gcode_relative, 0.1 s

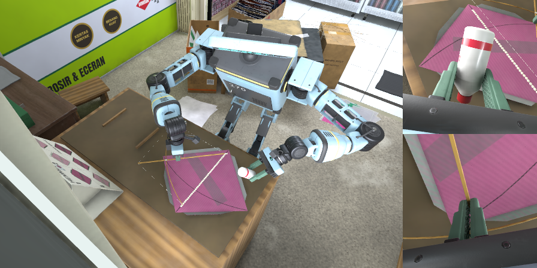R 601 -95 59, 0 0 -100, 76 65 0, 4. L 539 226 106, 62 -55 -56, -66 -75 0, 36. Base. Camera 1151 362 1034, -56 -34 -75, -53 85 1

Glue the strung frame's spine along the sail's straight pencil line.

T1 G91 G1 X3.0 Y19.1 Z-1.5 A-0.1 B0.3 C7.0 S0.1
T2 G91 G1 X0.0 Y0.0 Z0.0 A0.0 B0.0 C0.0 S0.0
